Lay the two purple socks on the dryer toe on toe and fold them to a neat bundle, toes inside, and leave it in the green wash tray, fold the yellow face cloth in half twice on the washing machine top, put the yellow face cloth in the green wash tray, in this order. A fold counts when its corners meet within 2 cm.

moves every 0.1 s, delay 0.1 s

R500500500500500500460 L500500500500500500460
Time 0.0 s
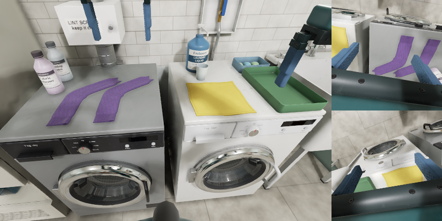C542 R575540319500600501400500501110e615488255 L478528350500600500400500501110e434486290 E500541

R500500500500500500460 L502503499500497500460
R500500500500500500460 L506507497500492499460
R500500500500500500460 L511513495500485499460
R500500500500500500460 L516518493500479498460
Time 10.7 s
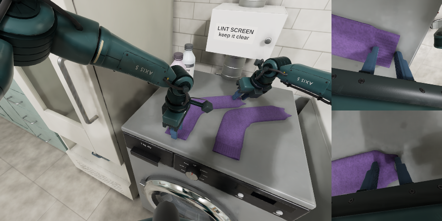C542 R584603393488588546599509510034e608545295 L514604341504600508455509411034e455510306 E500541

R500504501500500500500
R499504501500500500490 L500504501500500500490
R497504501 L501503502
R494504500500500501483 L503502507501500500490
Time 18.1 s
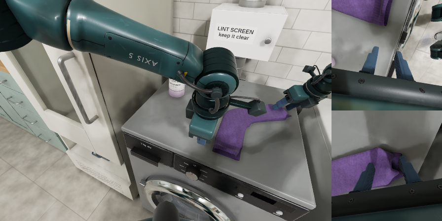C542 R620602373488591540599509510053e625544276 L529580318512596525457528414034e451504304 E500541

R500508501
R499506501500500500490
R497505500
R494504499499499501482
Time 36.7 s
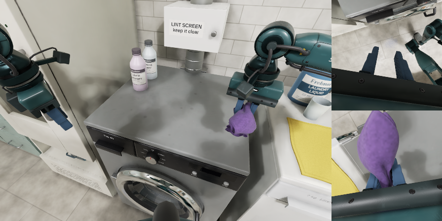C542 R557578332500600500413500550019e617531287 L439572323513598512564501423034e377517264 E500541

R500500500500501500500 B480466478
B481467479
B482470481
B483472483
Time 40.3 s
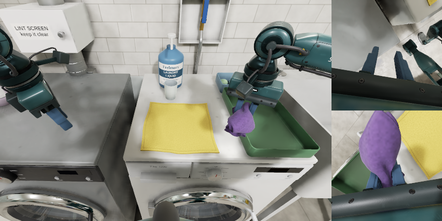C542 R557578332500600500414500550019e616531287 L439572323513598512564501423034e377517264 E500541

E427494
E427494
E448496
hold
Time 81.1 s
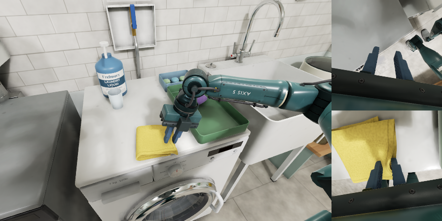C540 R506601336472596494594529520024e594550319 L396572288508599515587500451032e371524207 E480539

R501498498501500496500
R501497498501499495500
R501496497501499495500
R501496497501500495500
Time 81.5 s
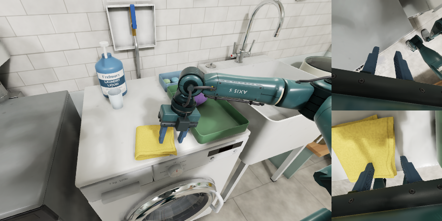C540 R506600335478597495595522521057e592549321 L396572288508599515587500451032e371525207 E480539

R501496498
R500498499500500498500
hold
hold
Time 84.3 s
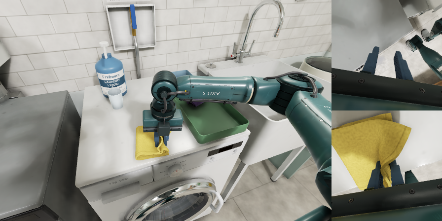C540 R498602334493600499599507512012e577549327 L396572288508599515587500451032e371525207 E480539

R499504500500500499494
R500504500500500500495
R500504500500500500495
R500504500499500500495
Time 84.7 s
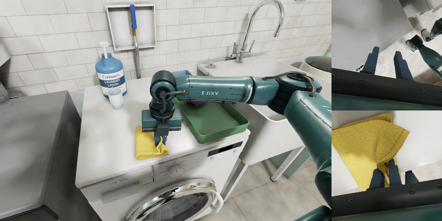C540 R498602334493600499599507512010e576549327 L396572288508599515587500451032e371525207 E480539

hold
hold
R499497500
R498493499
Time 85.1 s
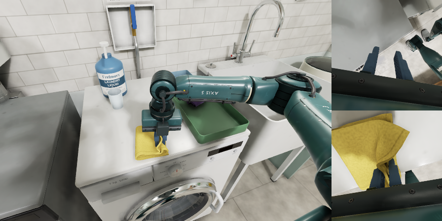C540 R498602334493600499599507512010e576549327 L396572288508599515587500451032e371525207 E480539

R496487499
R493481499
R489479499
R486481498
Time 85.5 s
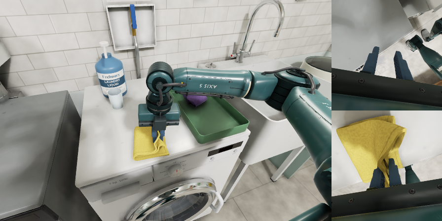C540 R495596333493600498599507512010e575547328 L396572288508599515587500451032e371524207 E480539

R487486498
R490491499
R495496500
R498499500
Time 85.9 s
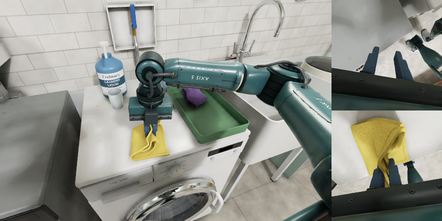C540 R490590333494600498599507512010e569544330 L396572288508599515587500451032e371524207 E480539

hold
hold
R503503501500500506500
R505507502499500512500
R508512503498500518500
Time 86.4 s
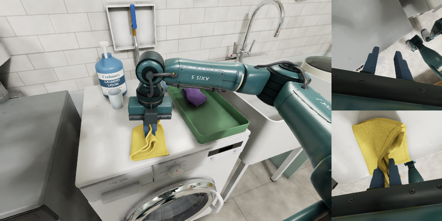C540 R490590332492600498599508512010e571545329 L396572288508599515587500451032e372525207 E480539

R509516503498500522500
R507517502498500521500
R506515501498500518500
R505509501499500512500
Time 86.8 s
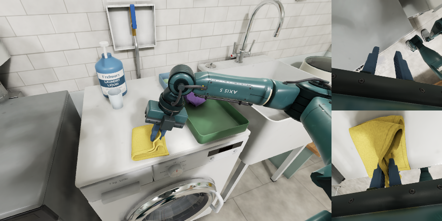C540 R494597334463593496592537511010e588553322 L396572288508599515587500451032e371525207 E480539

R505503500499500505519
R503499500
R503496500500500500523
R507488501
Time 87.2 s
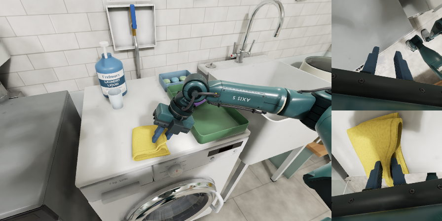C540 R496599334454588495588547511025e595555318 L396572288508599515587500451032e371525207 E480539

R511480501500499500540
R509480501500497499540
R504485501500495498537
R497491501501489494500
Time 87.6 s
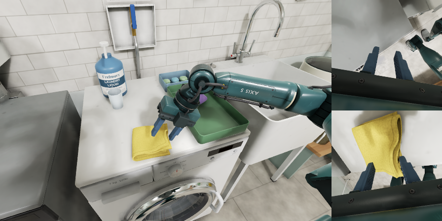C540 R499593334454588495588547512052e597552317 L396572288508599515587500451032e371525207 E480539

R492495501502482490500
R490498502504478488500
R489500503506476487500
R489500503507475487500e464489515
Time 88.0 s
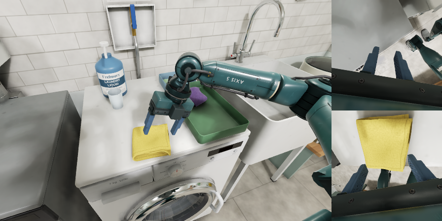C540 R497589335468594488587534535084e587550323 L396572288508599515587500451032e371524207 E480539

R488501504508475488500e463487513
R488505505509475489500
R488508505510476490500
R489508505509480492500
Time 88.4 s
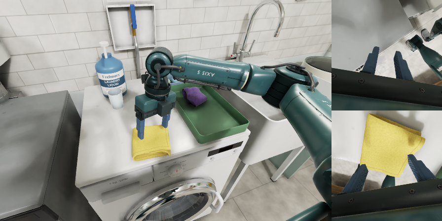C540 R493590336488599490574516565084e571545329 L396572288508599515587500451032e371525207 E480539

R492507504507485495500
R496504502504492498500
hold
R500500500500500500500
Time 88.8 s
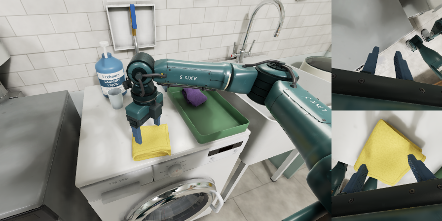C540 R488593338500600501554500584084e563544330 L396572288508599515587500451032e371524207 E480539

hold
R500500499
R502500492
R505500484
R507501475
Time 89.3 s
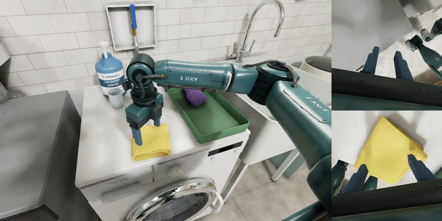C540 R489593336500600501554500584084e564544330 L396572288508599515587500451032e371524207 E480539

R508502468
R509505464
R509507467
R506511478
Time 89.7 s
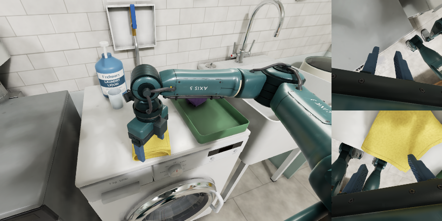C540 R492594324500600501554499584084e567545330 L396572288508599515587500451032e371524207 E480539

R502514491
R500515497
R500514499
R500511500
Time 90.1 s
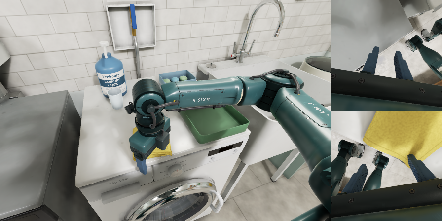C540 R493600318500600501554500584084e568548329 L396572288508599515587500451032e371525207 E480539

R500508501
R500506500
R501503500
R501500500
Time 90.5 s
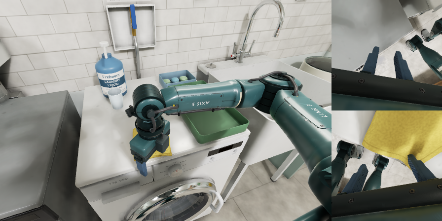C540 R493602318500600502554499584084e568550329 L396572288508599515587500451032e371525207 E480539

R501495500
R500488500
R500482502
R496482514
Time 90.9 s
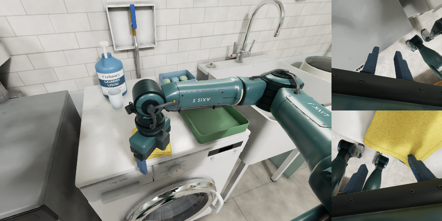C540 R494598318500600501554499584084e568548329 L396572288508599515587500451032e371524207 E480539

R493486527
R491492535
R490496538
R491498533
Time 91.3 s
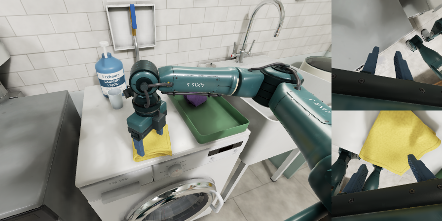C540 R491593330500600500554500584084e566545330 L396572288508599515587500451032e371524207 E480539

R494499522
R497500511
hold
hold
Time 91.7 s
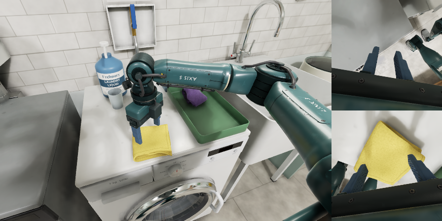C540 R488593338500600500554500584084e563545330 L396572288508599515587500451032e371524207 E480539

hold
R501500492
R503500483
R505501473
R506502465e506500499
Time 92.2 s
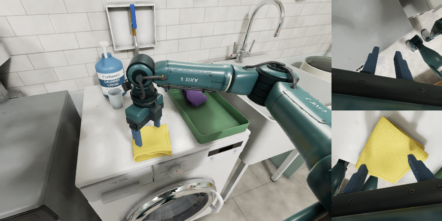C540 R489593335500600501554500584084e564545330 L396572288508599515587500451032e371524207 E480539

R506505462e503501499
R506507465e501503499
R504512475
R502515487
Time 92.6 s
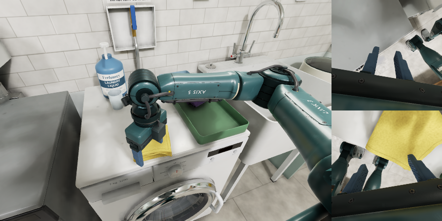C540 R491596319500600501554499584084e566547330 L396573288508599515587500451032e371525207 E480539

R501516495
R500514498
R500511500
R500508500
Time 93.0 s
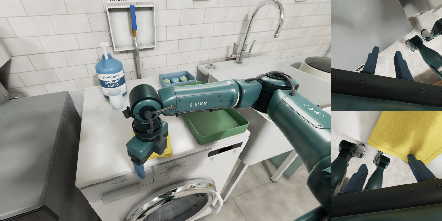C540 R492602316500600501554500584084e566550329 L396573288508599515587500451032e371525207 E480539

hold
hold
hold
hold
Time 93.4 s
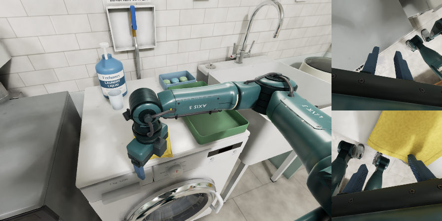C540 R492603316500600502554498584084e566551330 L396573288508599515587500451032e371525207 E480539

R500500500
R500495500
R500488500
R500481502
R498481515
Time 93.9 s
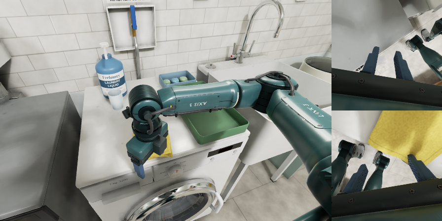C540 R492601316500600501554499584084e566549330 L396573288508599515587500451032e371525207 E480539

R495486529
R493492539
R493496542
R494498535
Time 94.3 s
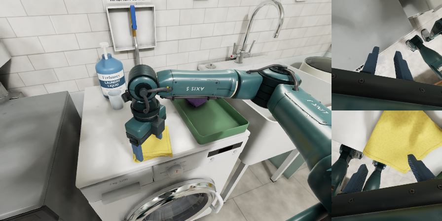C540 R490595327500600500554500584084e565546330 L396573288508599515587500451032e371525207 E480539

R496499524
R498500512
hold
hold
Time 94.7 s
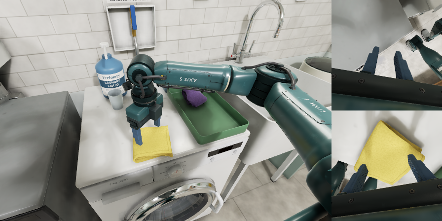C540 R489594338500600500554500584084e563545330 L396573288508599515587500451032e371525207 E480539

hold
R503507497
R508520492
R509527491
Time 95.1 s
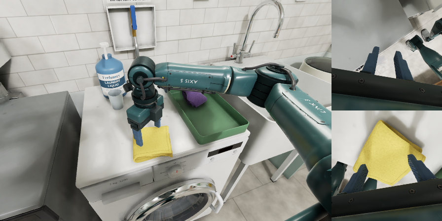C540 R489595338500600501554500584084e564546330 L396573288508599515587500451032e371525207 E480539

R505525495
R501517499
R501512499
R501508499499500499490
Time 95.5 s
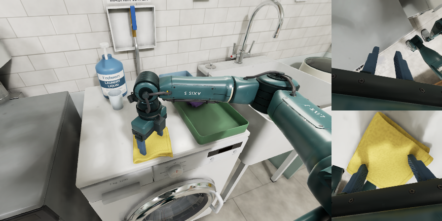C540 R491604336499600501554499584084e567550330 L396573288508599515587500451032e371525208 E480539

R502506499499500499490
R502505498499500499490
R502505499500500499490
R502504499500500499490
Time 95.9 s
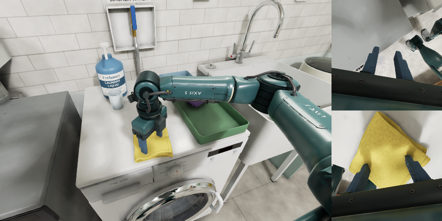C540 R491603335499600501554500584074e567550330 L396573288508599515587500451032e371525207 E480539

R501504500500500500490
R501504500499500500490
R501504500499500499490
R501504500500500499490
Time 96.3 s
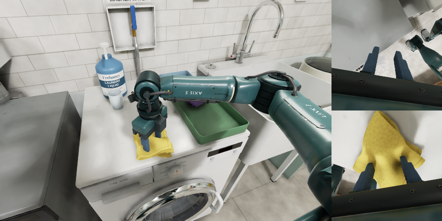C540 R492603335499600501554500584050e567550329 L396573288508599515587500451032e371525207 E480539

R500503499500500499490
R500503500500500500490
R500504500500500500490
R500504500499500500490
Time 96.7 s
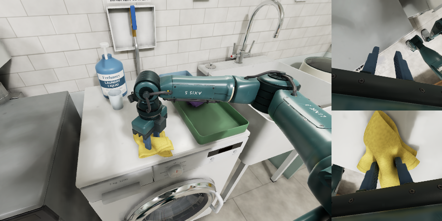C540 R492603335499600501554499584032e567550329 L396573288508599515587500451032e371525207 E480539

R500504500499500499490
R501504500500500499490
R501504500500500500490
R500504500500500500490
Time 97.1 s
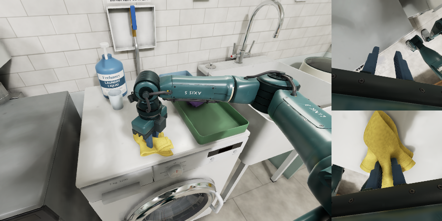C540 R492603335500600501555499584017e567550330 L396573288508599515587500451032e371525207 E480539

R500497500500500500492
R501491500500500500492
R502482500499500500493
R503470501499499500493
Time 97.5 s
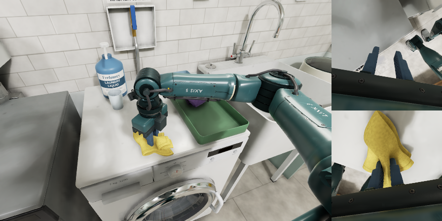C540 R492600335500600501555500584014e567549329 L396573288508599515587500451032e371525207 E480539

R506463502500499500493
R509462503
R514464505
R518467507
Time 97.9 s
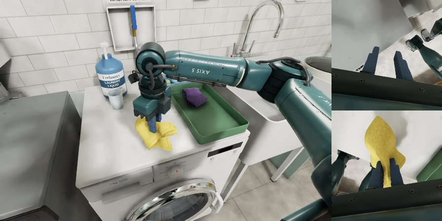C540 R494587336499600501554500584014e569542330 L396573288508599515587500451032e371525207 E480539

R520473507e516483496
R517481505e513482496
R511489503e509487497
R505495502e505492498
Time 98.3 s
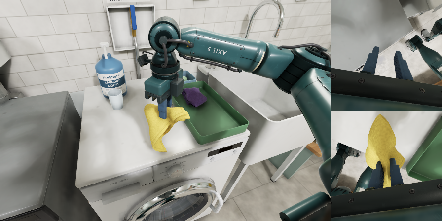C540 R503574339500600501554500584014e575535328 L396573288508599515587500451032e371525207 E480539

Re502498499
hold
R499500500
hold
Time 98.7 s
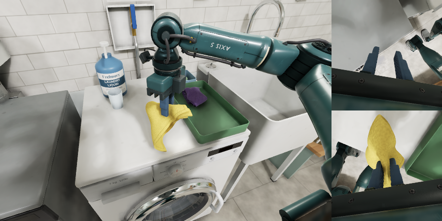C540 R504573339500600500554500584014e577533327 L396572288508599515587500451032e371525207 E480539

hold
hold
hold
R497504501
R492509502
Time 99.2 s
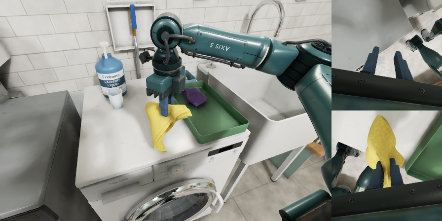C540 R503573339500600501554500584014e576533328 L396572288508599515587500451032e371525207 E480539

R487514503
R483517505
R481518505
R479517505500501500500
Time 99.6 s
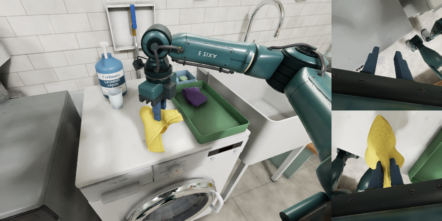C540 R497580341500600500554500584014e572535329 L396572288508599515587500451032e371525207 E480539

R479515505
R479515505500500500500
R483511505
R488507503
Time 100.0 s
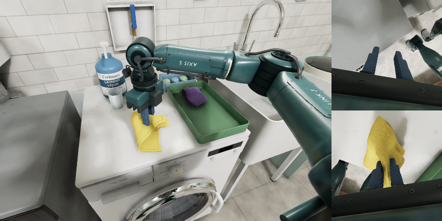C540 R488586343500600500554500584014e563538331 L396572288508599515587500451032e371525207 E480539

R493504502
hold
R500500500
hold
hold
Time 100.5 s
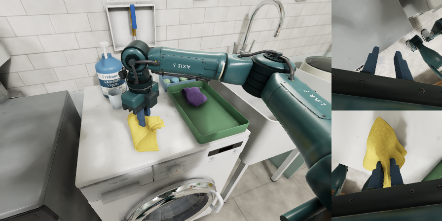C540 R485588344500600500554500584014e559539331 L396572288508599515587500451032e371525207 E480539

R499504499
R497509498
R496515497
R495518497
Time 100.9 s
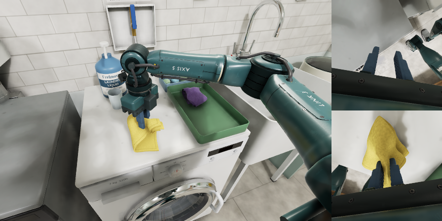C540 R485590343500600500554500584014e559540331 L396572288508599515587500451032e371525207 E480539

R495519498
R496517499
R496516499
R496515498
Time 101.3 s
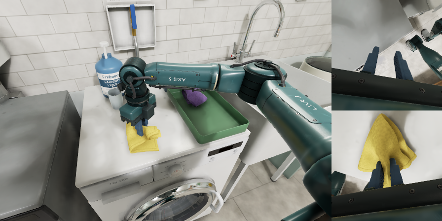C540 R483598342500600500554500584014e557544331 L396572288508599515587500451032e371525207 E480539

R497511498
R497508499
hold
R499505500500500500540
